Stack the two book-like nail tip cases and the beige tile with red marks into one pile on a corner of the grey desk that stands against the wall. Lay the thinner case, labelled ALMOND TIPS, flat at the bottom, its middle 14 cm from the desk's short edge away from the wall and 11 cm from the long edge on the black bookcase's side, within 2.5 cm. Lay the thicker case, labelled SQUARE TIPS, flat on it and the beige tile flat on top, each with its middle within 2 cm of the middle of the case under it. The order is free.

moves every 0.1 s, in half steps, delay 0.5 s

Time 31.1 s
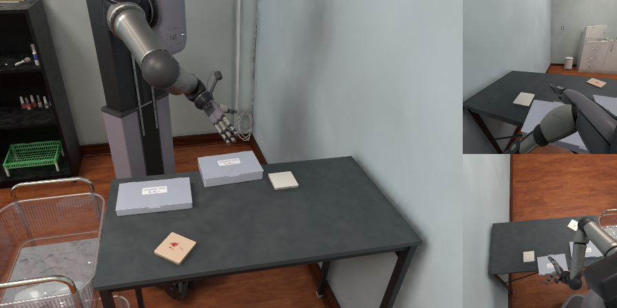C533 R504638505576564512511506401081t527473595i522621581m504629585r485622582e458576460

R491500505528530486500t500503499i500496500m500495500r500494500
R491500505528532486500t500495499m500499500
R491500505528532486500t500503500i500492500m500496500
R491500505528532486500t500501500i500499500m499500500r500499500
R492502507528532486500t500509500i500497500m500498500
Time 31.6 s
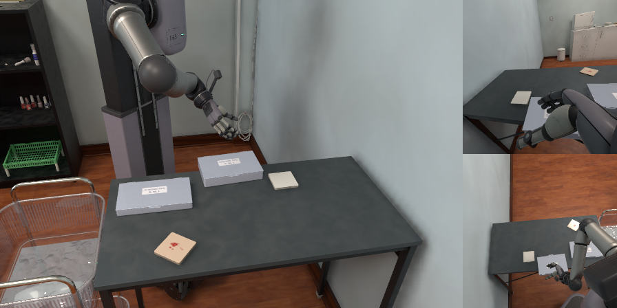C533 R503638505581558510498519402062t513503606i517577605m504578605r489578602e455579460

R492502507527532485500t500501500i500502500m500499500
R492502507527532485500t500503500i500498500m500498500
R492502507525532486500t500499500i500501500m500499500
R492504507525534486500
R492506507525534486500i500502500
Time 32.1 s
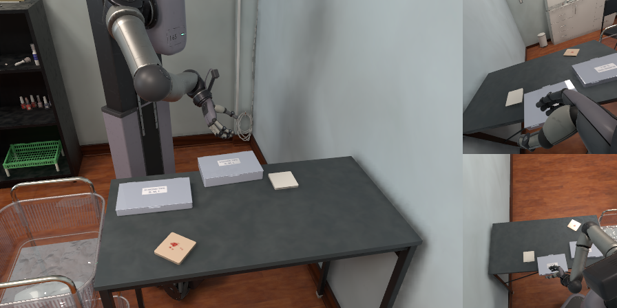C533 R501638506587549501478541411053t513505605i517569605m504573605r489572602e451585461

R492506507525534486500
R494506505524534488500
R494506505524536488500
R494506508524536488500
R494508508522536486500
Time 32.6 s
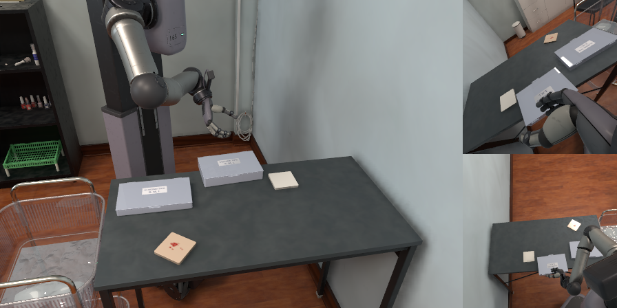C533 R499638506591539486462562432051t513508605i518571605m504571605r489572602e447592463

R494508508521536487500
R494508505521536487500
R494508505521536487500e483528520
R495510507519536489500
R494512508519538489500
